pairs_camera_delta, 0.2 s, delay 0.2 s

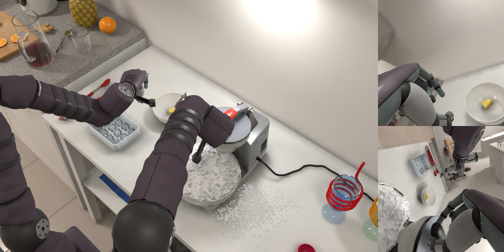R 63 7 1181, 41 21 89, -73 -51 46, 14, tips 16 19 140, 16 59 140, 7 38 66, -9 36 57, -23 36 52. L -154 -115 1391, 8 28 96, -15 95 -27, 18, tips 15 -18 139, 15 -66 141, 7 -35 80, -9 -33 70, -23 -32 62. Camera 1175, -1 -66 -75

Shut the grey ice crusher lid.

R: position x=+0 y=+7 z=+6 rotation rx=-0.6 ry=-0.4 rz=+0.3 grip=-14 thumb thumb_x=+0 thumb_y=+20 thumb_z=-4 index index_x=+2 index_y=-19 index_z=-7 middle middle_x=+0 middle_y=+0 middle_z=+0 ring ring_x=+0 ring_y=-1 ring_z=+0 little little_x=+0 little_y=+0 little_z=+0 | L: position x=+0 y=+0 z=+0 grip=-1 thumb thumb_x=+0 thumb_y=+0 thumb_z=+0 index index_x=+0 index_y=-1 index_z=+0 middle middle_x=+0 middle_y=+0 middle_z=+0 ring ring_x=+0 ring_y=+0 ring_z=+0 little little_x=+0 little_y=+0 little_z=+0
